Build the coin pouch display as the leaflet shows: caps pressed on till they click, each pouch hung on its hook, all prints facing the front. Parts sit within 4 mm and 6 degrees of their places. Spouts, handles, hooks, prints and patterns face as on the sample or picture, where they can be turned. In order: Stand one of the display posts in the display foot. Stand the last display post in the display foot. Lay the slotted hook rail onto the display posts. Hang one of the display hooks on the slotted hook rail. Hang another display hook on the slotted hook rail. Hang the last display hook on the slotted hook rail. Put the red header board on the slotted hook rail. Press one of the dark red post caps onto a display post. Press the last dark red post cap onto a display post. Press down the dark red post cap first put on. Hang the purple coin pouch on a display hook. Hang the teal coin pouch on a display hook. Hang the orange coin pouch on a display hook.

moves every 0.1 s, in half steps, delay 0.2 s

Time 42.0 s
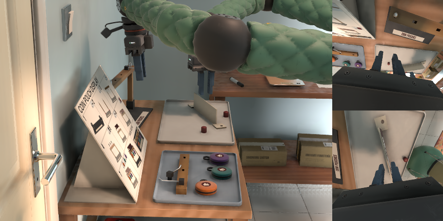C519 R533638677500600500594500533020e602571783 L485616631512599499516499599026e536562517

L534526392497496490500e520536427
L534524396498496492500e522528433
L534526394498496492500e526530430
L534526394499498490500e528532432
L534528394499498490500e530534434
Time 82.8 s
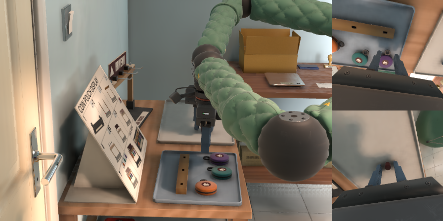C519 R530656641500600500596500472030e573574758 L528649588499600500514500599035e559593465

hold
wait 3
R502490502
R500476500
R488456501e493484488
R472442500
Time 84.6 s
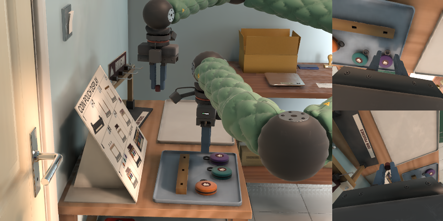C519 R490621640500600500597500477016e566558744 L528649588499600500514500599035e559593465

R402458497500498502500e456508422
R412466499500498502500e458512424
R428480500e462518432
R444494501500498502500
R464508502
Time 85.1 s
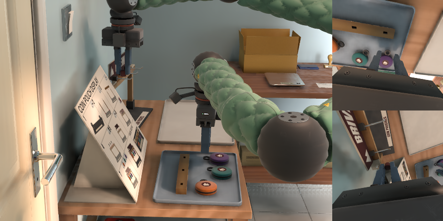C519 R466611640500600499598500479016e559556730 L528649588499600500514500599035e559593465

R480518499
hold
R500506502
hold
hold
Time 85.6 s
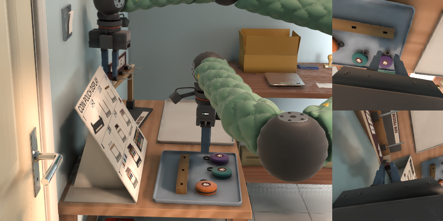C519 R461614640499600500598501480016e557557726 L528649588499600500514500599035e559593465

hold
R502504502
R502508502500500498500
R502512504
R502514502
R502518502
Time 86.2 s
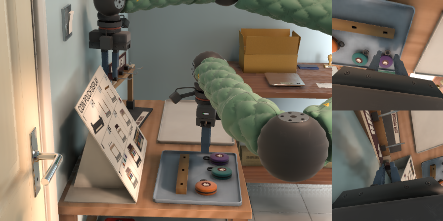C519 R461615640500600500598500480016e556558726 L528649588499600500514500599035e559593465

R502522502
R502524502
R504528500
R502530502
hold
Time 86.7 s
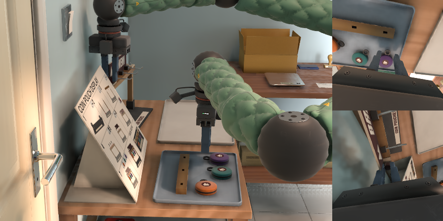C519 R461618640499600500598501480016e556560727 L528649588499600500514500599035e559593465

hold
hold
R504520502
R504514502
R504504502 L502498502
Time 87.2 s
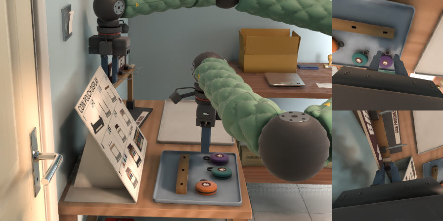C519 R460618640500600499598500480016e556560726 L528649588499600500514500599035e559593466

R504496502
R504494502
hold
hold
hold
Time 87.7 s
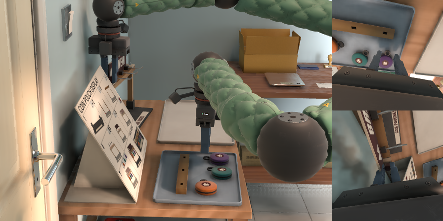C519 R460618640500600500598500480016e556560727 L527649588499600500514500599035e559593465

hold
R504498502
hold
hold
R502496502
R502494502
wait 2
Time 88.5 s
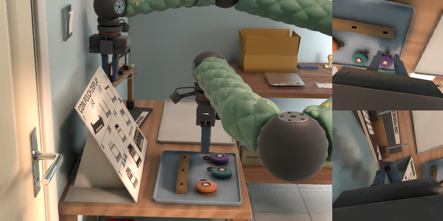C519 R461617640500600500598500480016e556559727 L528649588499600500514500599035e559593465

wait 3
R504504500
R504510500
R502516502
R502516502
hold
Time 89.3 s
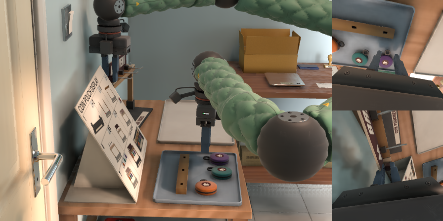C519 R461618640500600500598500480016e556560727 L528649588499600500514500599035e559593465

hold
R502516502
hold
R504514502
R504508502
R502502502500500500513
R502500502
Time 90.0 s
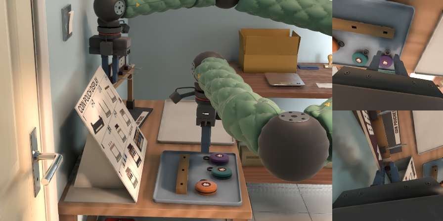C519 R461618640500600500598500480016e556560727 L528649588499600500514500599035e559593465

R504500502
hold
hold
hold
hold
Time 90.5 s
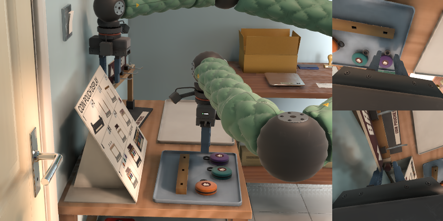C519 R461618640500600500598500480029e556560727 L528649588499600500514500599035e559593465

hold
hold
hold
R502502502
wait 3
R502488502
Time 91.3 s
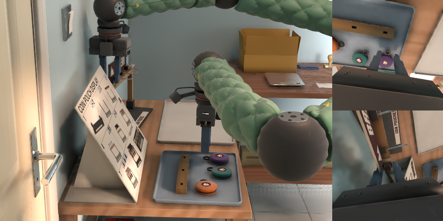C519 R461619640500600500598500480029e556560727 L528649588499600500514500599035e559593465

R502476502
R502454502
R504438502
R510414503e494476472
R518400507e497470476
R531398514500502500500e503470490
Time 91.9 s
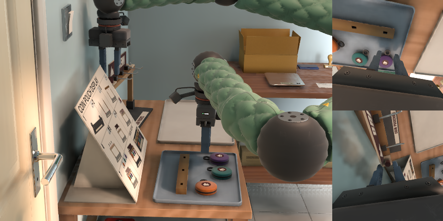C519 R461609640500600500598500480029e558554726 L528649588499600500514500599035e559593465

R543408520500506500500e508474502
R560430527500518500500
R574456532500528498500
R584484537498534498500
R590504539498538500504
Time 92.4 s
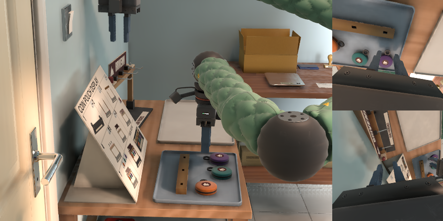C519 R471587644499600500596501471029e565543735 L528649588499600500514500599035e559593465

R592522539500538500500
R592536539500540498500e531518554
R588548537500540498500e529522550
R586552535500538498500e529526548
R582556533500538498500
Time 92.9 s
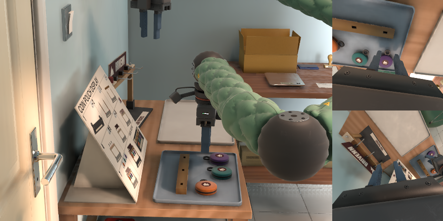C519 R494591654499600500581500441033e578543753 L528649588499600500514500599035e559593465

R580560534500538500500
R576560532500538500500
R576564532500538498500
R574566530500538498500
R574568530500538500500e524532533
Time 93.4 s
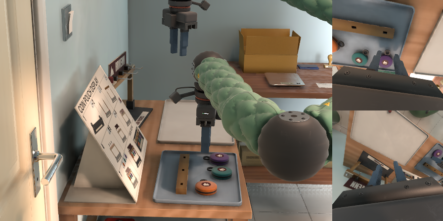C519 R514605662499600500557501418033e589549767 L528649588499600500514500599035e559593465

R572570530500538500500e526532535
R570570528500538500500e524536533
R570574526500538498500e520542529
R566574526500538498500e520542527
R564574526500538500500e519542525
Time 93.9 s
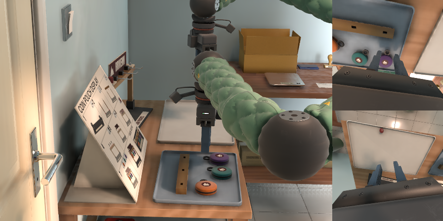C519 R532623669499600500525500403033e600556778 L528649588499600500514501599035e559593465

R561574525500536500500e519542525
R555570519500532500500e511540517
R543562516500524500500
R529546510500514500500
R518534507500506500500
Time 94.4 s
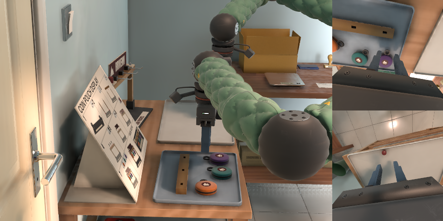C519 R547642675499600500494500400033e608564786 L528649588499600500514501599035e559593465

R508514502
R504506500
hold
hold
hold
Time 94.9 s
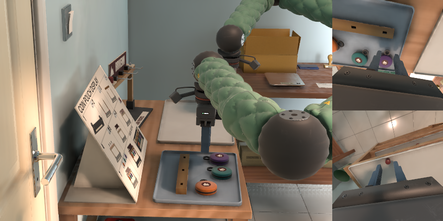C519 R550648677499600500490500401033e609567787 L528649588499600500514501599035e559593465

hold
hold
R500498496
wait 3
R502508498
R502516498
R502528498
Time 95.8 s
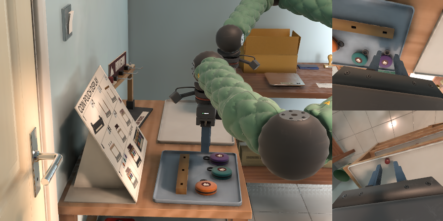C519 R550648676499600500490500401033e608567786 L528649588499600500514501599035e559593465

R502534498500502498500
R504532498e475516485
R504526498
hold
R502504500
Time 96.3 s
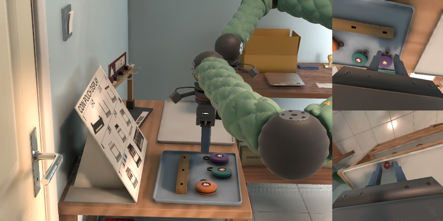C519 R550656676500600500489500401033e606569786 L528649588499600499514501599035e559593465

hold
R502500500500500500467
hold
hold
hold
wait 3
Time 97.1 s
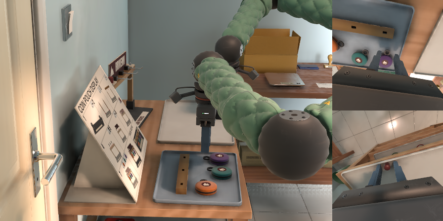C519 R550656676500600500489500401027e606570786 L528649588499600500514501599035e559593465

hold
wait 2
R500490498
R498476498500498500500
R486458503500490500500
R472446506502482500500
